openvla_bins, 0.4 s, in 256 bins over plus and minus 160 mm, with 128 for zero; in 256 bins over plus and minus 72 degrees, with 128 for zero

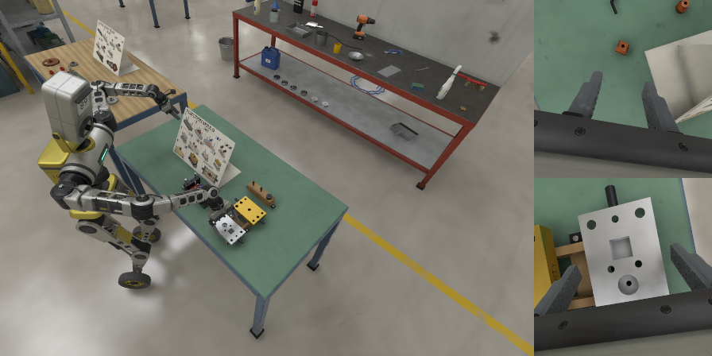R -193 235 1339, 31 83 47, -68 54 -50, 110. L -557 -392 1703, 42 46 78, 29 75 -60, 50. Base. Camera 2108, 7 -64 -77

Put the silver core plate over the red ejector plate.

127 138 139 128 128 128 255 128 128 128 128 128 128 115 128 128 128
